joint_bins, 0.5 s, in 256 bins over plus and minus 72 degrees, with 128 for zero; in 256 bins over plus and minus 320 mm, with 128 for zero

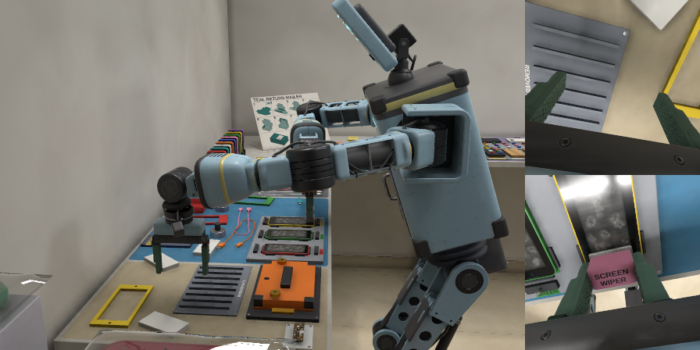R joints 101 31 -101 127 -104 82 -83, 329 -94 904, 0 0 -100, 0 -100 0, 45. L joints 108 42 -101 54 -84 79 -78, 611 424 937, 1 0 -100, 100 2 1, 101. Torso joints 467. Base. Camera 267 1549 1486, 13 -96 -27, -99 -12 -2

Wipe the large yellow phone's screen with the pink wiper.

127 127 128 113 129 125 115 81 128 127 128 127 128 128 127 235 128 128 128 128
